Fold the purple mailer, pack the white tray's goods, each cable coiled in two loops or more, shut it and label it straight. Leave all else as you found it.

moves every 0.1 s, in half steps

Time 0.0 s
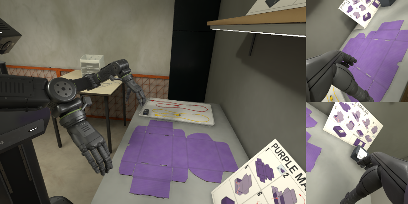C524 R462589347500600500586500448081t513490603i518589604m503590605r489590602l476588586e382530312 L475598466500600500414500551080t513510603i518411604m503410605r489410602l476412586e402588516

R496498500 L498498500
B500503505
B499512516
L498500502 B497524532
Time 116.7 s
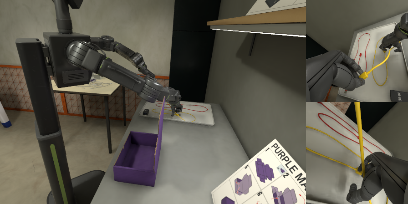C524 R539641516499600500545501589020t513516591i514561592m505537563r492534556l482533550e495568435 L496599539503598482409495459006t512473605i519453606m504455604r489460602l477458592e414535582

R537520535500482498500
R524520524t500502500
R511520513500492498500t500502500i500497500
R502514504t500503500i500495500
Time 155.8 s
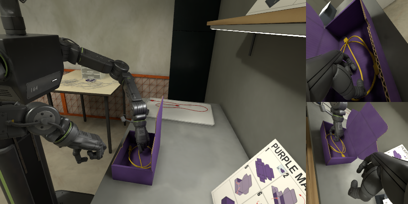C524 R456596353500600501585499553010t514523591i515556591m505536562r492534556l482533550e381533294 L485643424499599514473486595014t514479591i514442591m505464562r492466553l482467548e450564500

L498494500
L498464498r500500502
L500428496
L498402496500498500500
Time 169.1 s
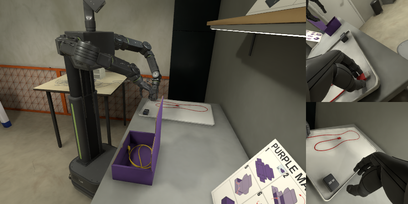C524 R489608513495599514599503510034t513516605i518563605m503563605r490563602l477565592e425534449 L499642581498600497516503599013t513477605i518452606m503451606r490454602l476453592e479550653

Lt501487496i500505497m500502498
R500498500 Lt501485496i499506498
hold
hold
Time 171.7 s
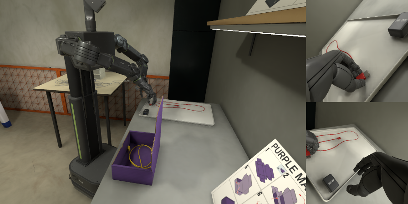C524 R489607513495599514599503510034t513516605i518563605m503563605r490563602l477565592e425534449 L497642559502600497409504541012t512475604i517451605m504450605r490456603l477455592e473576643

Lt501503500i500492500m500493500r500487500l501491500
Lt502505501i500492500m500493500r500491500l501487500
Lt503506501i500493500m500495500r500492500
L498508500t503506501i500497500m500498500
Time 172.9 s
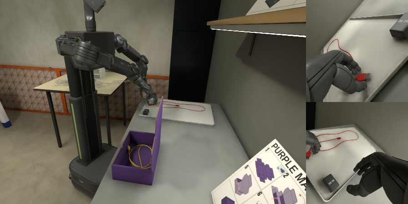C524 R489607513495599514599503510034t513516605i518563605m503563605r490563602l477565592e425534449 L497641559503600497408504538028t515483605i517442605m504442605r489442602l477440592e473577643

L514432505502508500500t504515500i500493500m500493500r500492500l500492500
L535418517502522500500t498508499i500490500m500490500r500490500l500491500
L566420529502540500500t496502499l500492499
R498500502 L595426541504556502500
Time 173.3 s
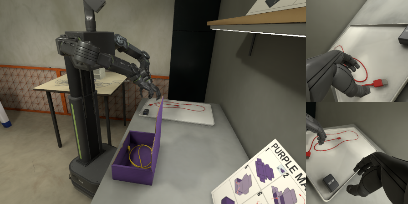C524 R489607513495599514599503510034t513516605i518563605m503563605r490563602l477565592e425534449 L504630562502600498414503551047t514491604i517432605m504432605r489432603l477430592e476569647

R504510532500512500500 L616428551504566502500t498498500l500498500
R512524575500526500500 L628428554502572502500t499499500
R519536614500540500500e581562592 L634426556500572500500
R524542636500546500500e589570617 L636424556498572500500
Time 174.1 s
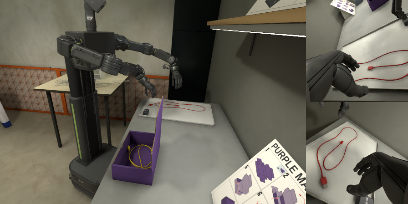C524 R496619548501599514595504469034t513517605i518563605m503563605r490563602l477565592e444551477 L544609579499600501472499596046t513490604i517432605m504431605r489431602l477429592e483550648

R513534613500540498500e512590637
R505520571
R500508532500512498500
L496498498
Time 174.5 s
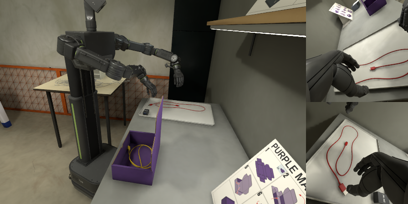C524 R498622559503599514590503456034t513517605i518563605m503563605r490563602l477565592e446562494 L546608579500600500477500597046t513490604i517432605m504431605r489431602l477429592e485551647

R498500500
hold
hold
hold
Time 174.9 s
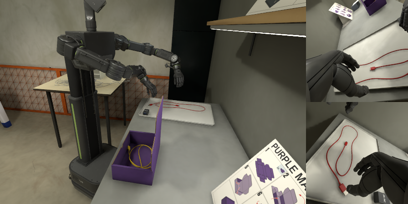C524 R498623559503599514590503456034t513516605i518563605m503563605r490563602l477565592e446563495 L546608579500600500477500597046t513490604i517432605m504431605r489431602l477429592e485551647

hold
R496498498 L494496500
hold
hold
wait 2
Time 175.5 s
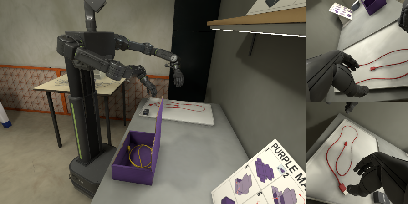C524 R498622559503599514590503456034t513516605i518563605m503563605r490563602l477565592e446563495 L546608579500600500477500597046t513490604i517432605m504431605r489431602l477429592e485550647

Lt500501500i500498500m500502499
Lt500506501i499492501m500513494r500508497l500503500
Lt500513500i497486500m500524481r501526486l502519497
Lt500517499i496486499m501528469r502532469l505536482
Lt500514498i497488498m502518468r502524461l505533464
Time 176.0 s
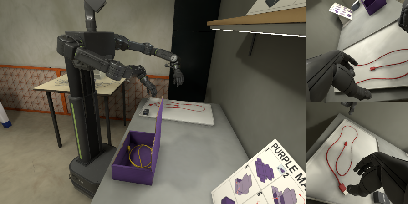C524 R498622559503599514590503456034t513516605i518563605m503563605r490563602l477565592e446563495 L546608579500600500477500597052t513502605i515418606m504456586r490457587l480451587e485550647

Lr501510471l502518465
Li499497499m500502491r501502487l500503479
Lm500500495l500499491
Rt500502500i500499500m500499500r500499500 Lt500497501i500501500r500499496l501499496
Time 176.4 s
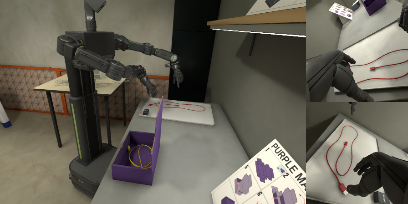C524 R498622559503599514590503456034t513516605i518563605m503563605r490563602l477565592e446563495 L546608579500600500477500597059t513510603i513412604m505464565r492467559l482468552e485550647

R494522500494498500500m500499500r500496500l500496500 L498500494500502500500t500491499i500505501
R492558501484496499500t500507499i500497500 L499504488500506500500t500487495i500510496
R490584503478496498500t500502500i500497500m500497500l500498500e482554547 L501506484500508500500t500486488i500510490
R490592505478496498500t500504499m500499500l500499500e470570552 L501506482500510498500t500489488i500508488
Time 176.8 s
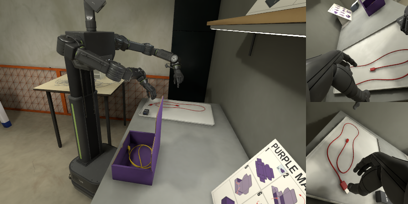C524 R497629559503600508590500457027t513521604i518560605m503561605r490560602l477561592e445566498 L546608578500600500479500598039t513496599i513425602m505463563r492466555l482468550e486551646

R492584501482496499500t500499500e465574543 L502506480500510500500t500496493i500505490
R492570501t500501500i500499500m500499500r500497500l500497500e463564533 L502506480500510500500t500497497i500504495
R494548500t500505499i500496499m500498500r500495500l500495500e472546522 L502508478500510500500t500499500i500502500
R494526500t500502500i500497500m500497500r500498500l500497500 L502508480500510498500t500501500i500499500
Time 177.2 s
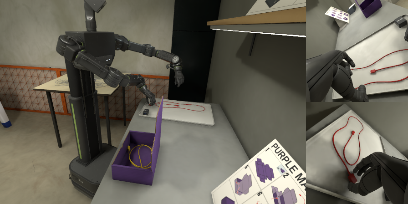C524 R497641559503600500591497458024t513523604i518558605m503559605r490557602l477558592e439577504 L547610575500600500484500599031t513490592i513431593m505463563r492466555l482468550e487553642

Rt500503500i500496500m500495500r500495500l500494500 L502508480500510500500t500500501i500501499
Ri500496500m500495500r500495500l500494500 L502508480500510500500t500496500i501505498m500500498r500500498l500499499
Ri500495500m500495500l500494500 L504508480500508500500t500491499i501509498m500500497l500500498
Rt500496501i500501500m500495500r500495500l501494500 L504510480500508500500t500501499i500499500m500501500r500501500l500500499
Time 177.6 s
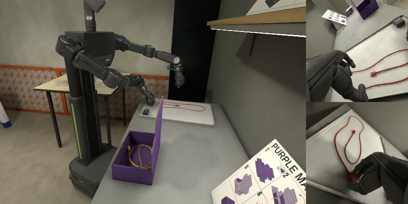C524 R496642560504600500591497459017t513525604i518554605m503554605r490551602l476552592e439578504 L547611572500600500490500599025t513487592i514435591m505463561r492466554l482467549e489555639

Rm500495500r500495500l501494500 L504508480500510500500t500503499i499496500m500500502r500500501l500500501
Rm500495500r500495500l500494500 L504508480500510500500m500500502
R498486498m500495500r500495500e508488497 L504506478500510498500
R498458498t500499501i500499500m500499500r500499500l500500499e533444490 L504508480500510498500
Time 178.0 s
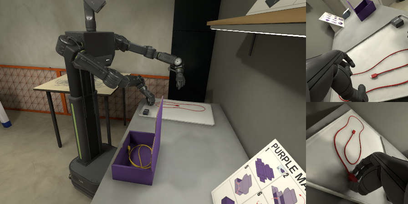C524 R496642559503600500591497459017t513523604i518556605m503549606r490546602l476545592e439577504 L548613569500600500495500600030t513490591i513431591m505463563r492466555l482467550e491557635

R498428496498498500500t500506499i500496499m500500499r500502500l500504499e551404484 L502508480500510500500
R497406490496494502500t501513496i500493498m500499498e558380478 L500506480500510500500
R496396476492486505500t501516495i499492498m500495498r499500500l500502500e549378466 L500506480500510500500
R497388464487476509500t500512497m500493498r500499500e536382451 L500506480500510500500
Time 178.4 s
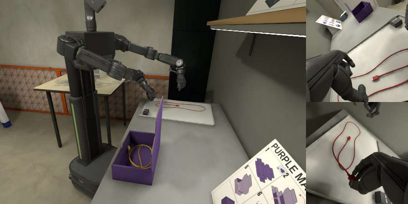C524 R497630558503600499592497461009t514529603i518551604m503550606r489547602l477548591e447562500 L549614566500600500500500600030t513490591i513431591m505463563r492466555l482467550e492558631

R499382454485470513500t499508498m501490496e524388444 L502508480500510500500
R500378450483466515500t498507498i500498500m501487494r500499500l500499500e515392441 L502508480500508498500
R500374448483464517500t498508498r500498500l500498500 L501506484500506498500
R500376448481462517500t499510497i500498500m501493498 L499502490
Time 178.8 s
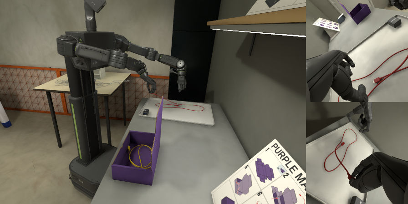C524 R497611551497599490598501478005t515531603i517547604m502549606r489545602l477547591e450545491 L550616562500600500505500600030t513490591i513431591m505463563r492466555l482467550e494559628

R499400460485470513500
R496438476
R497470488
hold
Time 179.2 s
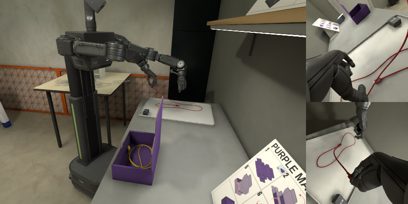C524 R497599545493598483599505490002t515534603i517545603m504551608r490544602l477546591e449536485 L550616562500600500506500600030t513490591i513431591m505463563r492466555l482467550e494559627

hold
hold
hold
R496498500 L469524490500486500500
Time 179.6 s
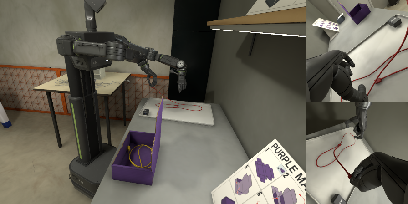C524 R497599545493598483599505491002t515534603i517545603m504551608r490544602l477546591e449536485 L550616562500600500505500600030t513490591i513431591m505463563r492466555l482467550e494559627

L445550482500474500500
L437572479500470500500
L447582482498474500500
L465586487
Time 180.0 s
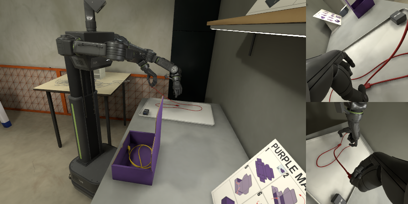C524 R497599545493598483599505491002t515534603i517545603m504551608r490544602l477546591e449536485 L541627559500600500491500600030t513490591i513431591m505463563r492466555l482467550e490563632

L481588493t500498500i500503500
L494584498500500500500t500495500i500505500
L504572500500504500500i501505500
L514550503502510498500t501495500i501505500
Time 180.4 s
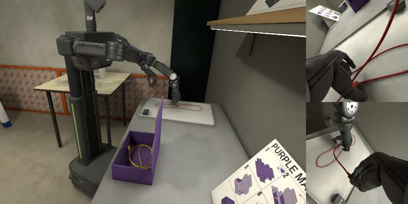C524 R497599545493598483599505491002t515534603i517545603m504551608r490544602l477546591e449536485 L541641559499600499490500600023t513486591i513436592m505463563r492466555l482467550e489569628

L524528504500514498500i501505500
L532512504500518498500
L534506505500520500500
L532504502500518500500t500498500
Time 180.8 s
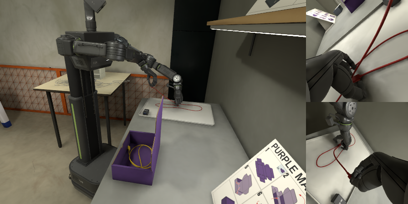C524 R497599545493598483599505491002t515534603i517545603m504551608r490544602l477546591e449536485 L546644559500600500500500600018t514483591i514440591m505463563r492466555l482467550e490572620

L524504502500516500500
L514508501t500498500
L506512500500506498500t500500499i500503499m500500499
Lt500499500i500501500m500500499
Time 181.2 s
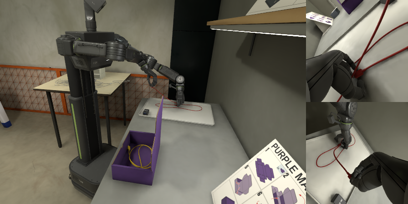C524 R497599545493598483599505491002t515534603i517545603m504551608r490544602l477546591e449536485 L549645560500600499506501600016t514481591i514442591m505463562r492466555l482467550e492572613

Lm501500500
L496500500m500500501
Lt500498499i500502500
Lt501495499i501505500
Lt501495500
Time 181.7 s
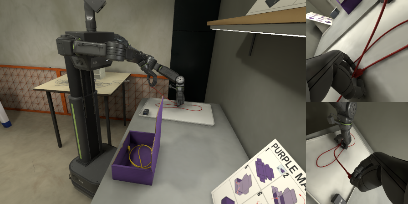C524 R497599545493598483599505491002t515534603i517545603m504551608r490544602l477546591e449536485 L549646560500600499506501600012t514478590i515444591m505463563r492466555l482467550e492573612

Li500505500
Li500504500
Lt500498500i500504501
Lt500498500i501504501
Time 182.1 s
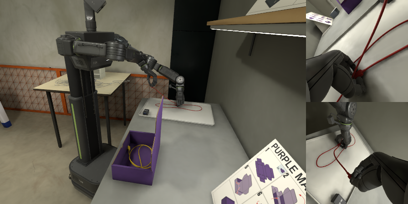C524 R497599545493598483599505491002t515534603i517545603m504551608r490544602l477546591e449536485 L549646560500600500506500600006t515474591i515449591m505463563r492466555l482467550e492573612

Lt500497500i501505500
Lt500501500i500501500
Lt500498498i500504498m500500499
Lt501494497i501506497m500500497r500500497l500500498
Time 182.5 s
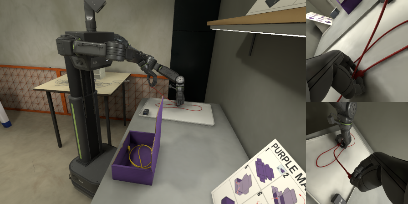C524 R497599545493598483599505491002t515534603i517545603m504551608r490544602l477546591e449536485 L549646560500600500506500600004t515474591i515451592m505463563r492466555l482467550e492573612

Ll501500498
Li501506497m500500497
Lt500494498m500500497r500500498l501500498
Lr500500498
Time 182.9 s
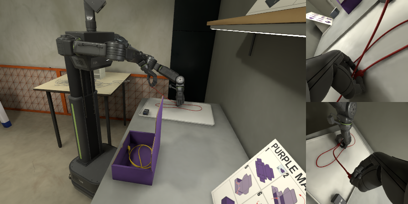C524 R497599545493598483599505491002t515534603i517545603m504551608r490544602l477546591e449536485 L549646560500600500506500600003t515473590i515452591m505463559r492466552l483467547e492573612

Lm500500497r500500498l500500498
hold
Lm500500497r500500498l500500498
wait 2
Lm500499498r500499498l500499499
hold
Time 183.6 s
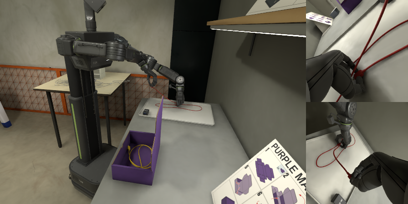C524 R497599545493598483599505491002t515534603i517545603m504551608r490544602l477546591e449536485 L549646560500600500506500600003t515473590i515452591m505463553r492466548l482466544e492573612

hold
R503540492506494496500e491550483
R507582484513488493500e476604466
R512614477519484491500e463628455
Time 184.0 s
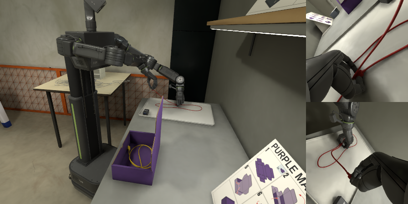C524 R498606544495599487600504494002t515534603i517545603m504551608r490544602l477546591e448542483 L549646560500600499506501600004t515473590i515452591m505462553r492465548l482466544e492573612

R512628473521482490500e455624456
R512634473521482490500e453610464
R510632475521482490500
R507618481517484491500
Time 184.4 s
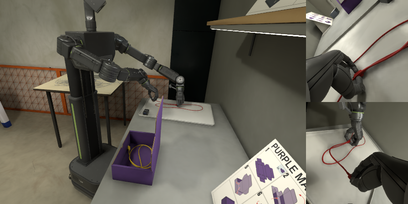C524 R501626541501600498600499504002t515534603i517545603m504551608r490544602l477546591e441560477 L549646560500600500506500600004t515473590i515452591m505462553r492465548l482466544e492573612

R503600484513488493500
R501580492
R498564496m500492496
R498542498t499501499i500503500m500496497r500504500l500504501
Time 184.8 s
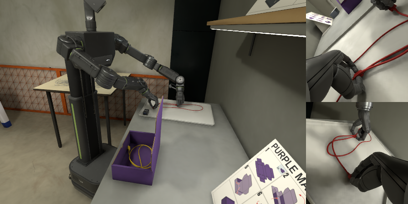C524 R502639540503600502600497508002t514534603i517546603m503550607r490544602l477546591e437569477 L549646560500600500506500600004t515473590i515452591m505462553r492465548l482466544e492573612

R496524500t498492501i501509501m500503497r500507500l500508501
Rt498486502i501513502m500506498r500515500l500513500
Rt498487502i501513502m500509500r500512500l500509500
Ri500515503m500508501r500508500l501507500
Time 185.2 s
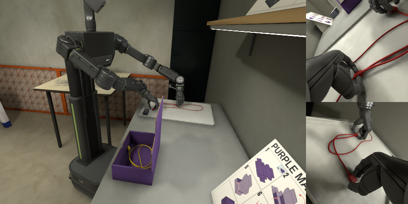C524 R501641540504600502600496508021t512521605i518551603m503556605r490558602l477558592e436570478 L549646560500600500506500600004t515473590i515452592m505462553r492465548l482466544e492573612

Rt500497500i500515503l500504500
Ri500514503m500502500
Ri500502501 L498498500
Ri500496500
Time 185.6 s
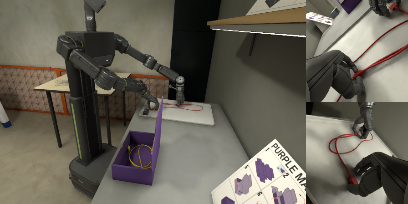C524 R502642540503600502600497508030t512519604i518564606m503560605r489560602l477561592e436571478 L549646560500600500506500600004t515473590i515452591m505462553r492465548l482466544e492573612

hold
Ri500497499
hold
hold
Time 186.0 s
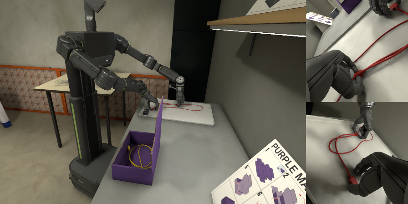C524 R502642540503600502600496508028t512519604i517560605m503560605r489560602l477561592e436571478 L549646560500600500506500600004t515473590i515452591m505462553r492465548l482466544e492573612

hold
hold
R498494498
R498474498500504500500
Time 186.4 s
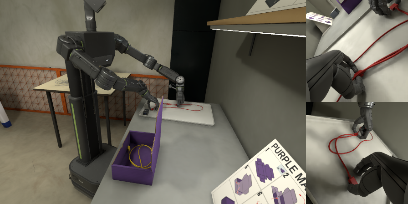C524 R502641540503600502600496508028t512519604i517560605m503560605r489560602l477561592e436571478 L549646560500600500506500600004t515473590i515452591m505462553r492465548l482466544e492573612

R498454498500510500500e511476493
R496446498500534500500e512484505
R494450496500560500500e510496521
R492456493500580500500e509516541
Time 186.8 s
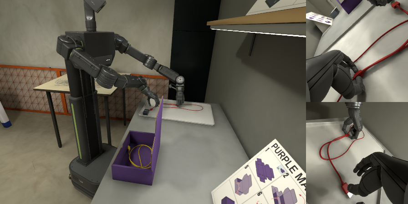C524 R501634539503600502599497488028t512519604i517560605m503560605r489560602l476561592e438569478 L549646560500600500506500600004t515473590i515452591m505462553r492465548l482466544e492573612

R490462495500588500500e528486550
R492472495498568500500e533468543
Re528468530
hold
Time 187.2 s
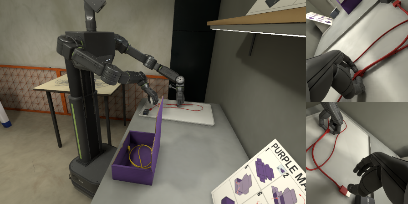C524 R501630538504600500589497455028t512519604i517560605m503560605r489560602l476561592e441566484 L549646560500600499506501600004t515473590i515452591m505462553r492465548l482466544e492573612

hold
hold
R498498498
hold
